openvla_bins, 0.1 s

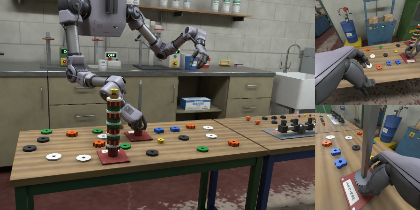R -92 107 1396, 15 78 61, 85 21 -48, 35, tips 17 11 124, 23 76 125, 5 45 63, -12 43 56, -28 40 51. L 218 -233 1714, -45 89 0, -55 -28 79, 45, tips 15 -17 124, 23 -77 125, 5 -77 125, -11 -40 66, -27 -38 59. Base. Camera 493, 6 -97 -24

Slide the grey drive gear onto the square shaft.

127 126 125 128 128 128 88 128 124 128 128 131 128 128 128 128 128 128 128 128 128 128 128 128 128 128 128 128 119 128 128 128 128 128 128 128 128 128 128 128 128 128 128 128 128 128 128
